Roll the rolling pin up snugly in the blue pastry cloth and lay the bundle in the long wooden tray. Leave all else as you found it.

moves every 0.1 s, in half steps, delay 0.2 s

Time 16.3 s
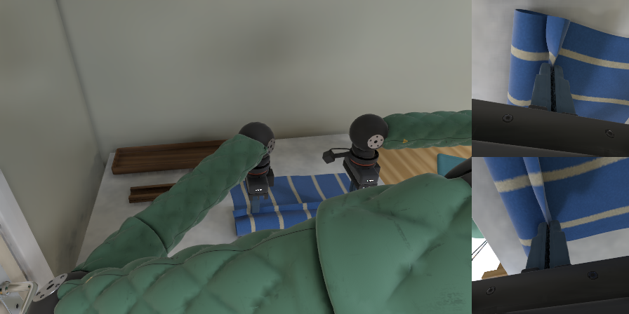C535 R576665431500600500492500600002e702608429 L508665425500600500491500600003e440614318

hold
R502496498
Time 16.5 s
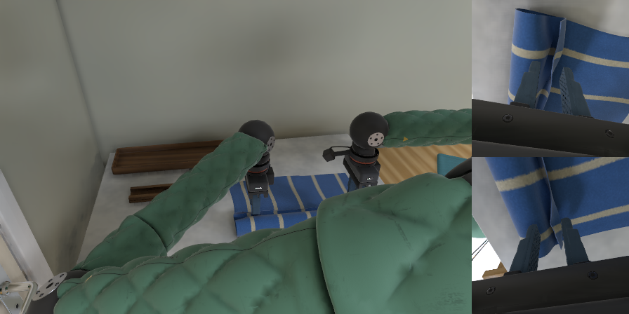C535 R576665430500600500491500600028e702608429 L508665425500600500491500600029e440613318

R505496493 L503496492
R514492462 L506492462
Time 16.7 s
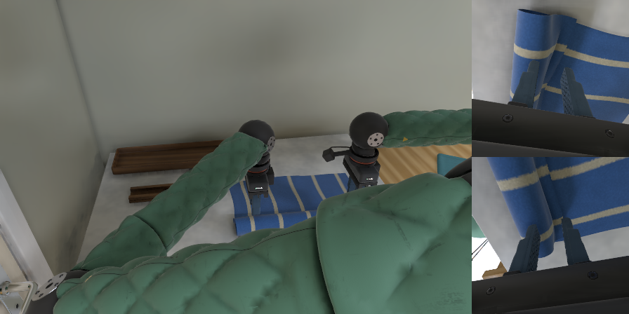C535 R575665430500600500491500600028e702608429 L508665424500600500491500600028e440613318

R526488429 L509488429
R531492410 L511492409
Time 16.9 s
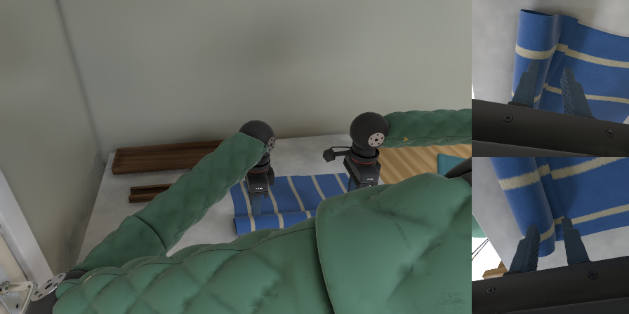C535 R576665430500600500491500600028e702608429 L508665424500600500491500600028e440613318

R528498413 L510498412
R519502444 L507500446
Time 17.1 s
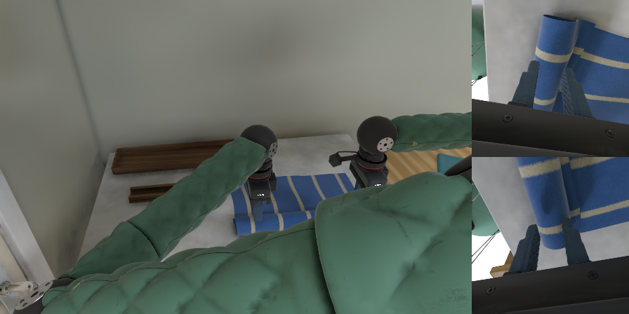C535 R579663421500600500491500600028e704609428 L509664415500600500491500600028e438611313

L503500480
L502500500
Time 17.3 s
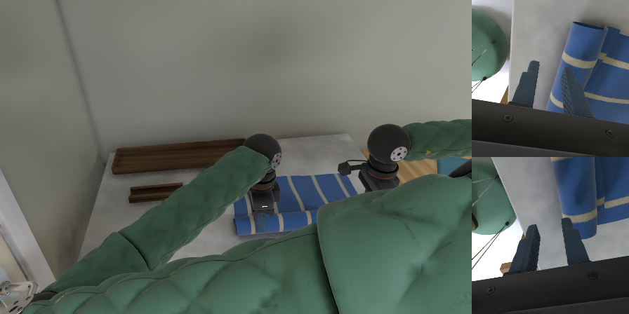C535 R581664412500600500491500600028e706610426 L510664406500600501491499600028e435609306

R502500502
hold
